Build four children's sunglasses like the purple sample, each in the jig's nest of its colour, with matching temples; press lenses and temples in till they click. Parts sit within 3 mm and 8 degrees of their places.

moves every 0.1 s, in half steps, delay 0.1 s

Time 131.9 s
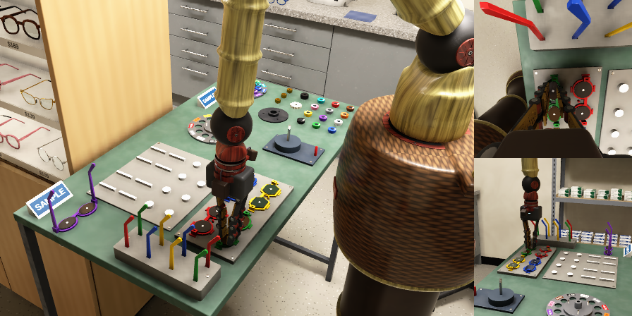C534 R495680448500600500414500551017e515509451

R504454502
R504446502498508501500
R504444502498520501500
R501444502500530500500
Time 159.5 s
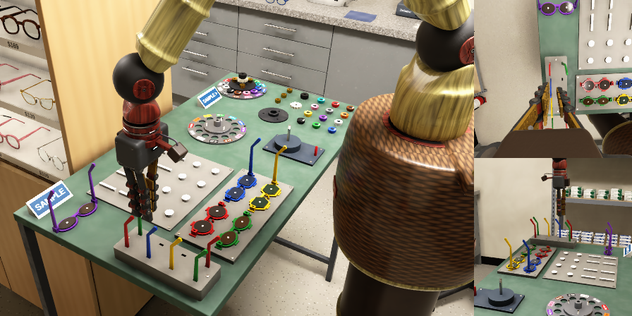C534 R454650428497600504551498586016e523501446

hold
hold
hold
hold
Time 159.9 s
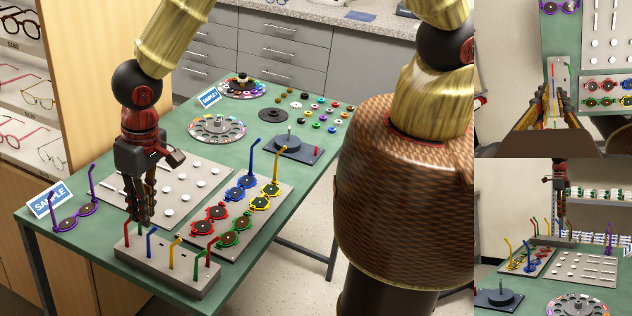C534 R454651427496600504551499586016e523502445

hold
R502498503
hold
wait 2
R501508504
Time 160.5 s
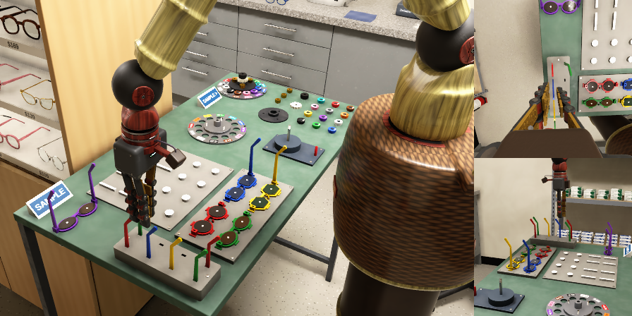C534 R454651428496600504551499586016e522502445

R501522504
R501540504
R500546503
R501544504
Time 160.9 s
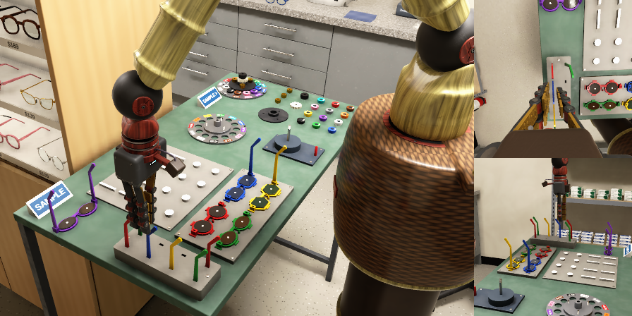C534 R453659428496600504551499586016e519507445

R501534504498500501484
R502520503
R502510503
hold
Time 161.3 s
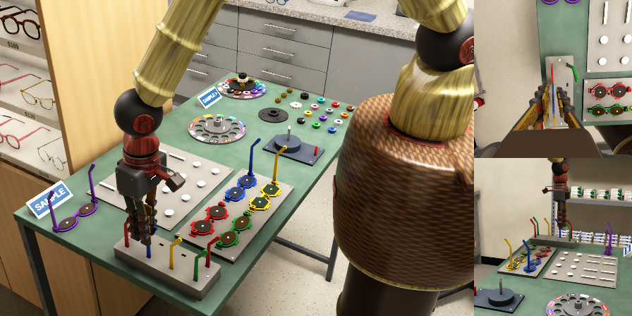C534 R453665428496600503551499586012e516511444

hold
hold
hold
hold
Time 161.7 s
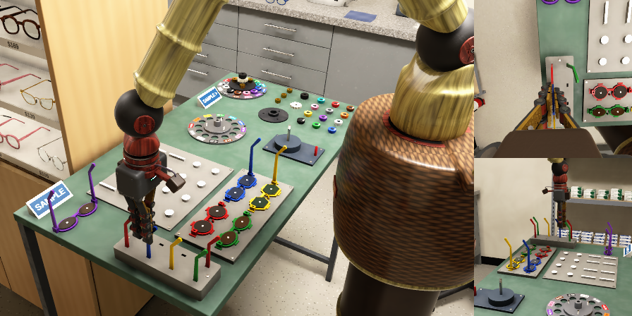C534 R453665428496600503551499586003e516511444

R504478502
R504456502
R504426505
R510412515
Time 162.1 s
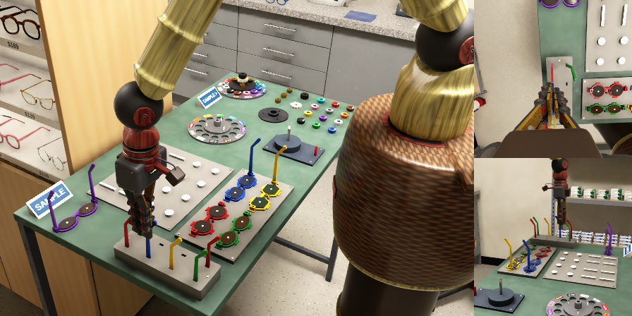C534 R453657428495600503551500586003e520506445

R529428543
R553460576
R567486595500500497500
R568492599500498497500
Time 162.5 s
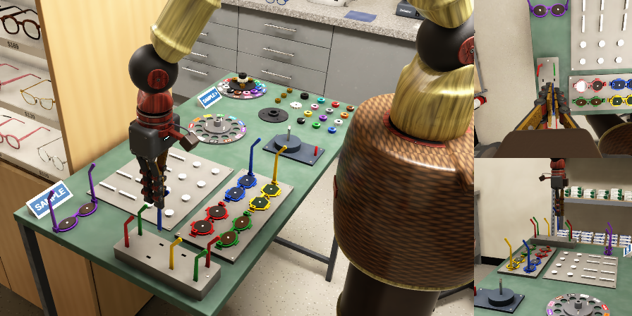C534 R462647441495600503551500586003e528495454

R570498598500498497500
R569498596500500497500
R570498595500500497500
R569496596500500497500
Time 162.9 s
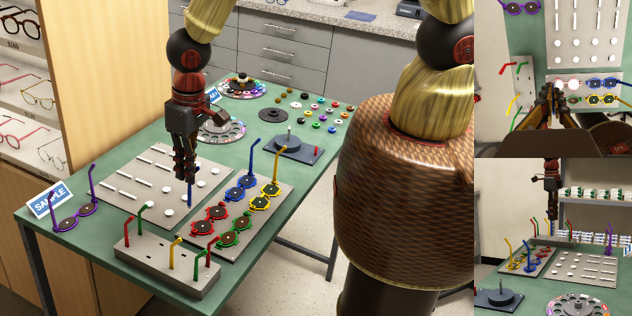C534 R476648461497600502550500587003e534490465

R570496598500500497500
R567498595500500497500
R558500579499498498500
R546500561500498497500
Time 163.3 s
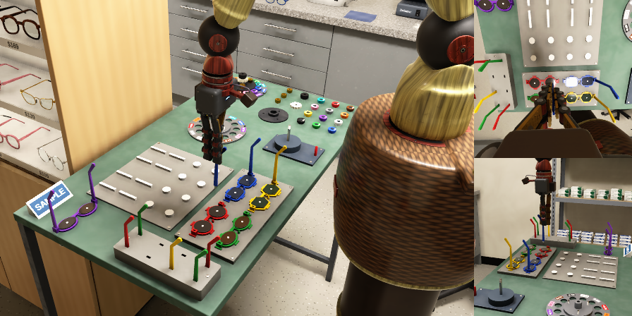C534 R489648479498600500550501587003e540486475

R528502539
R516502523
Re482502509
R502498503500500500500
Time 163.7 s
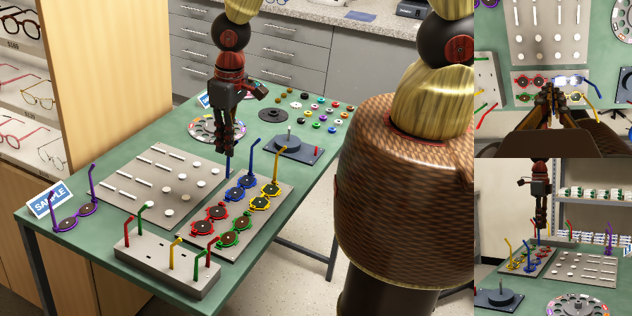C534 R493648485499600501549500587003e540486479

R503498500
hold
R504500502
R506516501
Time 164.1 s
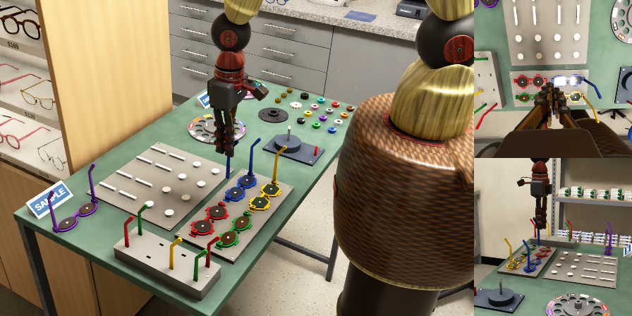C534 R493649485499600501549500587003e540486479

R506532498
R506542498
R503540500
R504530502
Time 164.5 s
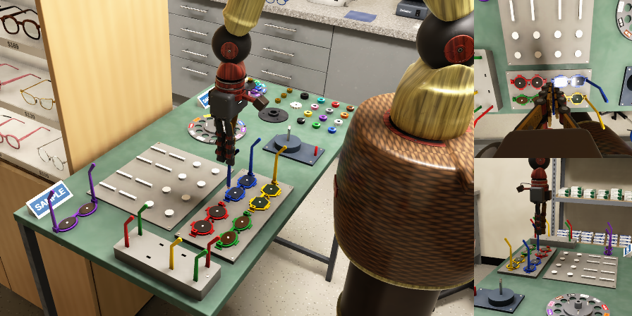C534 R494657485499600501549500587003e534491479

R504518502
R503510500
R503508500
R501508502
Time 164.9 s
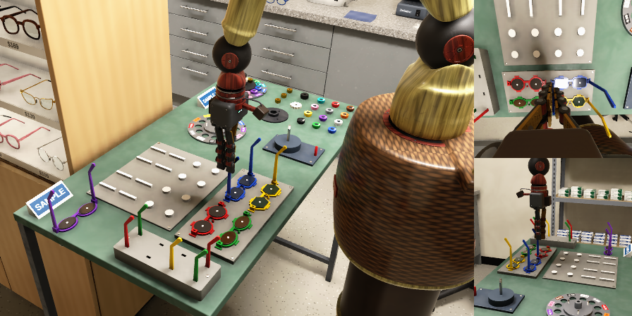C534 R494660485499600501549500587003e531493479

R501506502
hold
hold
R504498502
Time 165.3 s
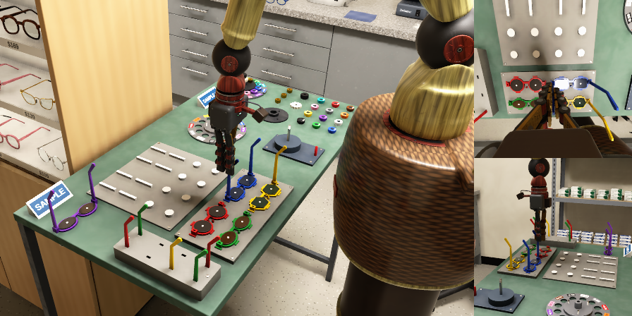C534 R494662485499600501549500587003e530494479

hold
hold
hold
R501502502
R501508502
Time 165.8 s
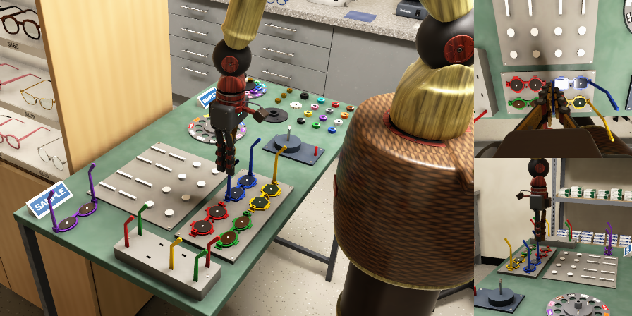C534 R494662485499600501549500587003e530495480

R501518502
R503526500
R504528502
hold
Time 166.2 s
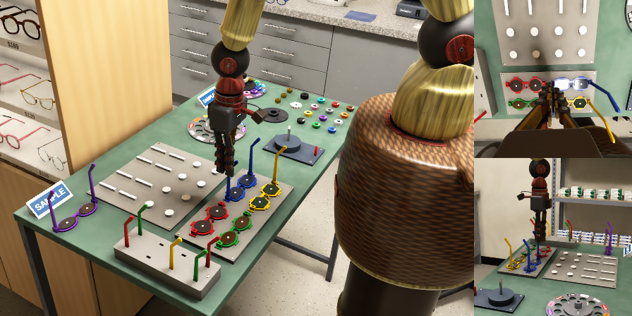C534 R493663485499600501549500587003e529496480

hold
R504514502
R507502502500500503510
R507498502500500503504
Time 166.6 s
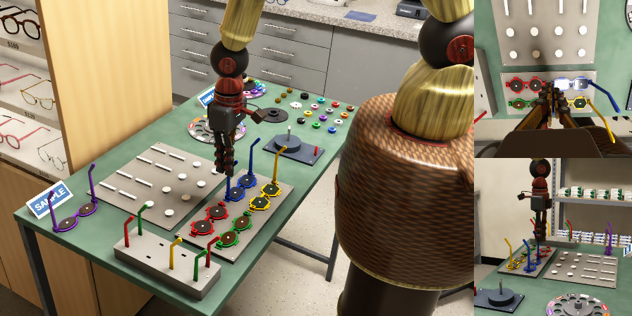C534 R493663485500600500549500587003e529495480

hold
hold
hold
hold
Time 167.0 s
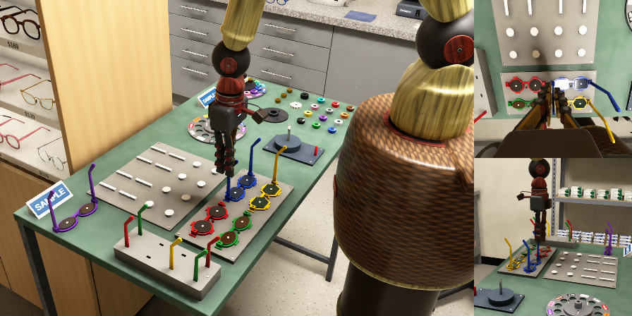C534 R494663485499600500549500587010e529495480

R503496500500500500500
hold
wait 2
R501480502
R501460502
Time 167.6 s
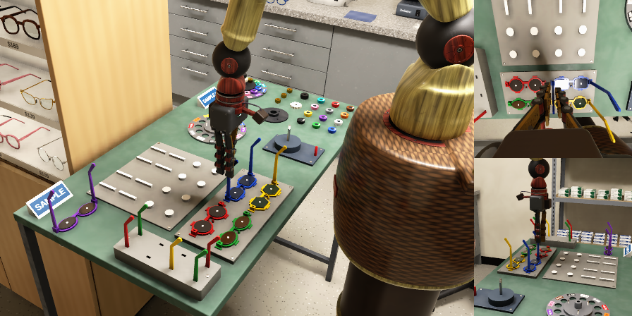C534 R494663485499600500549500587010e530494480

R501434502
R501424494500500500506
R487436464
R472464430
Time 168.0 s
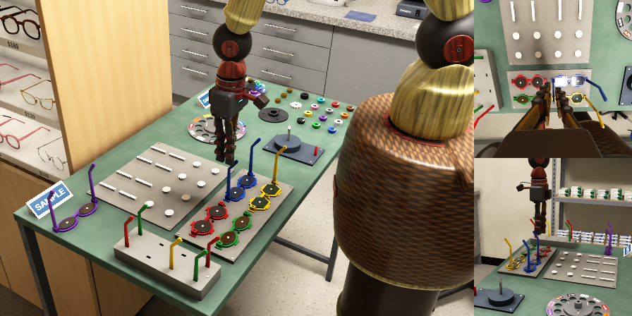C534 R493650484498600500549500587010e540485477

R461486409500500500500
R458496403501500502500
R461498403
R465496405500500503500
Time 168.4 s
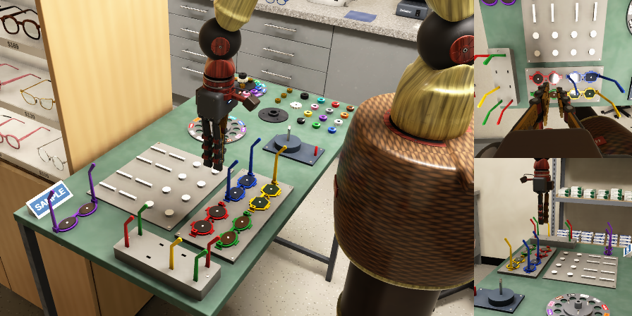C534 R485647465498600502550499587016e538487465

R465496408
R465498408
R462498407500502503500
R461498406
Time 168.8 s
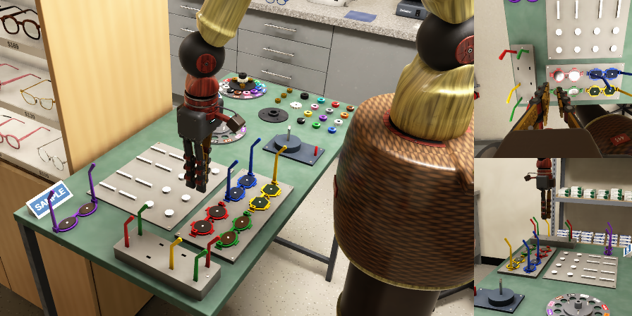C534 R478647445498600502550499587016e535490454

R461498406
R465500411500500503500
R473508427
R482514448
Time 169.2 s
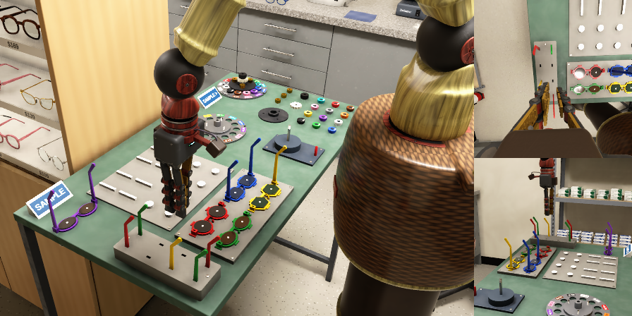C534 R469648426496600504550499586016e531495444

R489516473497500502500
R495512491
R500506500
hold
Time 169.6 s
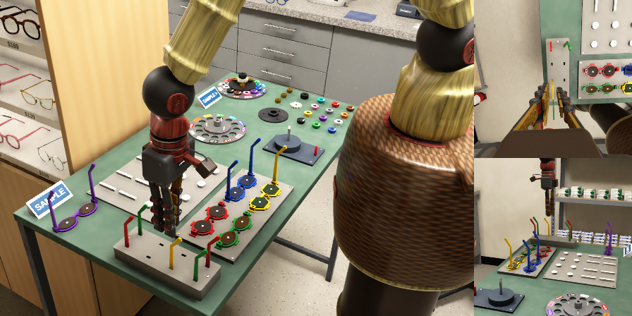C534 R467651420495600503550500586016e529498442

hold
hold
R501508502
R501522504
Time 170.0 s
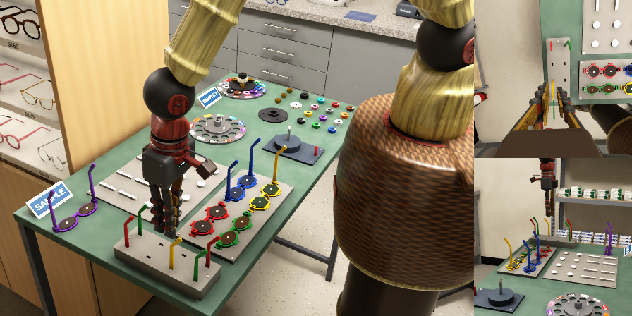C534 R467652420495600503550500586016e529499441

R501540504
R501548504
R500544503
R500532503500500500484
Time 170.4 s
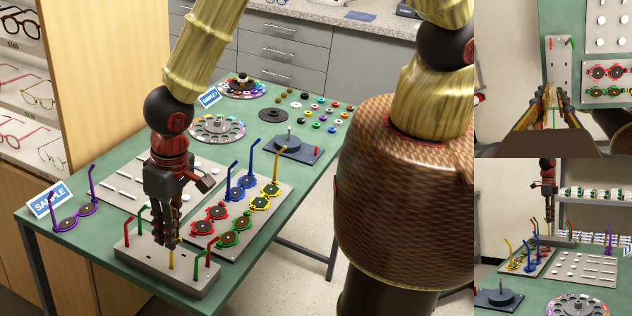C534 R466662421496600503550500586016e524505440

R501518502
R504510505
R502502503
hold
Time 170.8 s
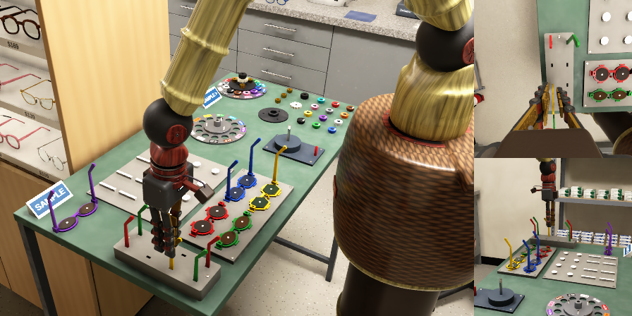C534 R466665421496600503550500586014e522507439

hold
hold
hold
hold
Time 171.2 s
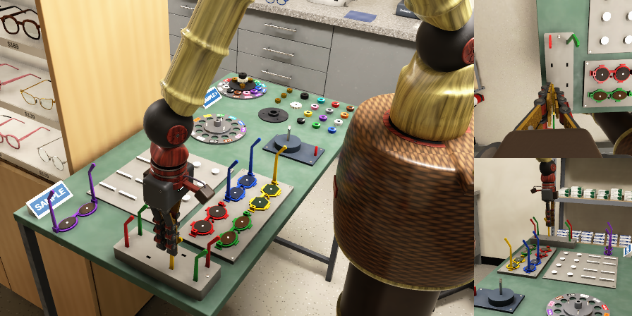C534 R466665421496600503550500586003e522507439

R501476502
R502454503
R504426505
R512414516
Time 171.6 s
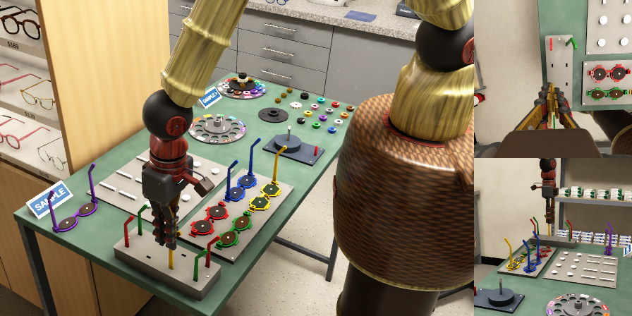C534 R466657421495600503550500586003e526502441

R532428541
R556460570
R571486592
R573494595499500498500
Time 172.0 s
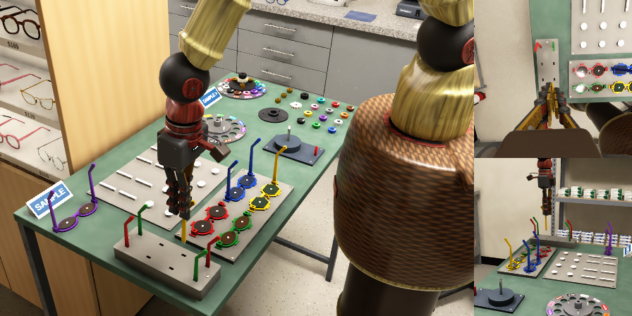C534 R475648433495600502550500586003e535491449

R575498594499500496500
R573498592
R573498592500500497500
R573496592
